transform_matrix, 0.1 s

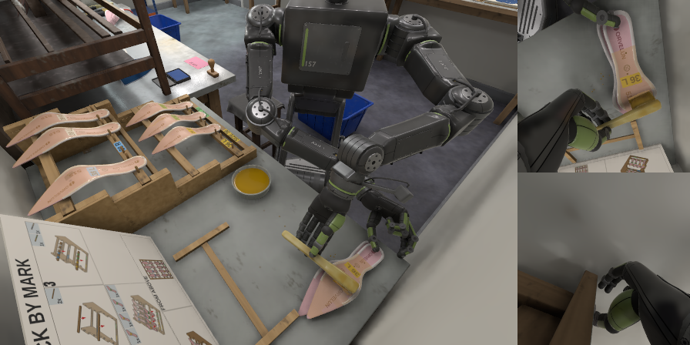R 597 214 818, 98 -2 -21, 3 100 7, 40, tips 14 19 124, 23 74 126, 6 75 125, -10 40 66, -22 39 60. L 674 38 877, 87 -35 -34, 35 -3 94, 3, tips 14 -41 122, 21 -58 126, 4 -62 126, -14 -62 122, -28 -65 110. Base. Camera 924 -16 1387, -65 -16 -75, -23 97 -1
right matrix: -0.209 0.035 0.977 0.597 0.074 0.997 -0.020 0.214 -0.975 0.068 -0.210 0.818; gripper: 0.040; thumb: 0.014 0.019 0.124; index: 0.023 0.074 0.126; middle: 0.006 0.075 0.125; ring: -0.010 0.040 0.066; little: -0.022 0.039 0.060
left matrix: 0.336 0.349 0.875 0.674 0.937 -0.028 -0.349 0.038 -0.097 0.937 -0.337 0.877; gripper: 0.003; thumb: 0.014 -0.041 0.122; index: 0.021 -0.058 0.126; middle: 0.004 -0.062 0.126; ring: -0.014 -0.062 0.122; little: -0.028 -0.065 0.110
base: 0.000 0.000 0.000

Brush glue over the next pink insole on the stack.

right matrix: -0.218 0.037 0.975 0.597 0.082 0.996 -0.020 0.213 -0.972 0.075 -0.220 0.813; gripper: 0.041; thumb: 0.026 0.019 0.125; little: -0.021 0.039 0.060
left matrix: 0.335 0.355 0.873 0.679 0.936 -0.021 -0.351 0.045 -0.107 0.935 -0.339 0.877; gripper: 0.000; thumb: 0.019 -0.060 0.114; index: 0.020 -0.044 0.120; middle: 0.004 -0.062 0.125; ring: -0.014 -0.058 0.121; little: -0.028 -0.065 0.109
